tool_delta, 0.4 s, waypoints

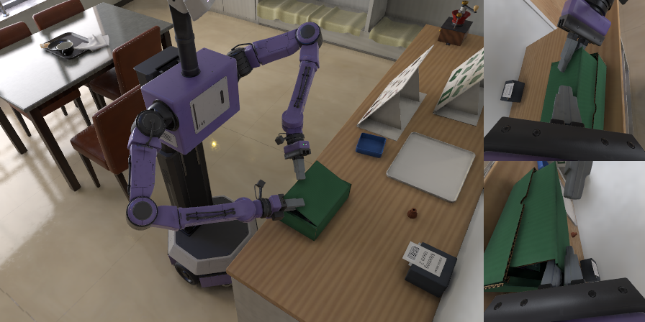R 145 1068 839, 93 25 28, 31 -93 -19, 9. L 156 1021 928, 9 58 -81, -55 71 45, 0. Base. Camera 1174, -4 71 71, 100 6 0

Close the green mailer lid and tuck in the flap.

R499497499500500501510 L481502505500500500500 B500500500
